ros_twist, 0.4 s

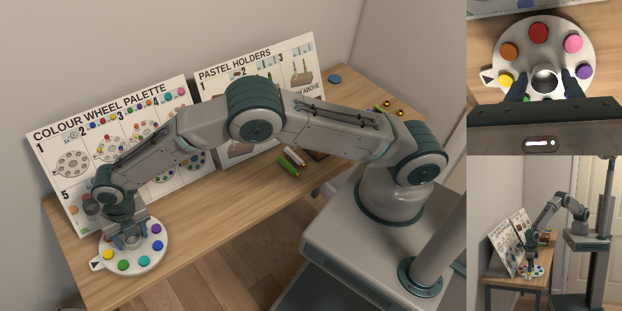R 514 448 30, -1 0 -100, -30 -95 0, 56. Base. Camera -2 668 893, 43 -52 -74, -77 -64 0

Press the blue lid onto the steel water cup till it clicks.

twist: {linear: {x: 0.001, y: -0.002, z: 0.039}, angular: {x: 0.00, y: 0.00, z: 0.00}}
gripper: {position: 0.054}
cmd_vel: {linear: {x: 0.000, y: 0.000}, angular: {z: 0.000}}
